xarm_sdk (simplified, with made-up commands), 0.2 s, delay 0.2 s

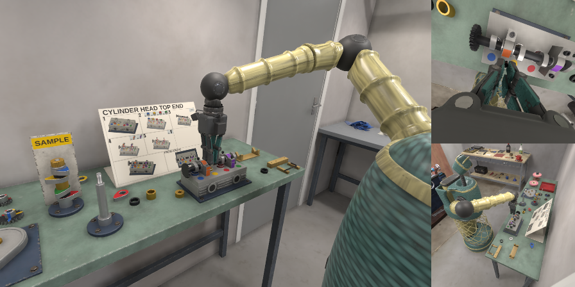R 639 -23 141, 1 1 -100, -3 -100 -1, 8. Base. Camera 90 432 456, 71 -61 -35, -64 -77 5
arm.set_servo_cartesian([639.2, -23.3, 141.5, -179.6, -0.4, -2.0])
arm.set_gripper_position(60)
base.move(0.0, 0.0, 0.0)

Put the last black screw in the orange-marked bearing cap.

arm.set_servo_cartesian([638.6, -21.3, 140.5, -179.6, -0.5, -2.0])
arm.set_gripper_position(0)
base.move(0.1, 0.0, 0.0)
